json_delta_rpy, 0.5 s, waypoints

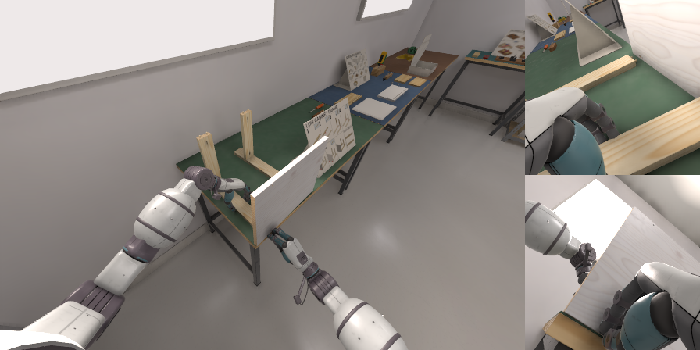R 482 -29 809, 70 63 -35, 26 23 94, 0, tips 21 50 153, 33 63 154, 8 63 154. L 630 128 824, -12 -13 -98, -73 68 0, 54, tips 21 -22 153, 33 -96 155, 9 -96 154. Base. Head 2 46. Camera 126 3 1537, 69 3 -72, 4 -100 0

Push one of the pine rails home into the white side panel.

{"right": {"position": {"x": 5.7, "y": 6.0, "z": 0.0}, "thumb": {"thumb_x": 0.0, "thumb_y": 1.9, "thumb_z": -0.6}, "index": {"index_x": -0.1, "index_y": 0.0, "index_z": 0.0}, "middle": {"middle_x": 0.0, "middle_y": -0.6, "middle_z": -0.3}}, "left": {"position": {"x": -3.6, "y": -4.9, "z": 1.1}, "rotation": {"roll": -0.1, "pitch": 0.0, "yaw": -0.1}, "grip": 0.33, "thumb": {"thumb_x": 3.9, "thumb_y": -31.0, "thumb_z": -7.0}, "index": {"index_x": -0.6, "index_y": 16.3, "index_z": -2.9}, "middle": {"middle_x": -0.3, "middle_y": 13.9, "middle_z": -3.3}}, "base": {"forward": 0.0, "left": 0.1, "turn_left": 0.0}}
